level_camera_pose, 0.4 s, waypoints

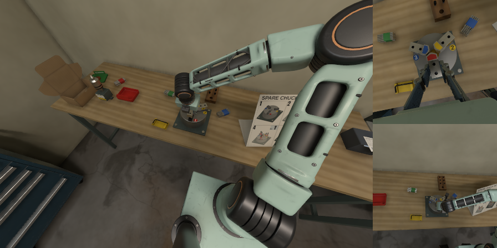R 25 537 438, 12 92 37, 95 0 -30, 30. Base. Camera 1516, 0 84 55, 100 0 0
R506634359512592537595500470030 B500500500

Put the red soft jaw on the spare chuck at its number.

R507636358512592537595500470000
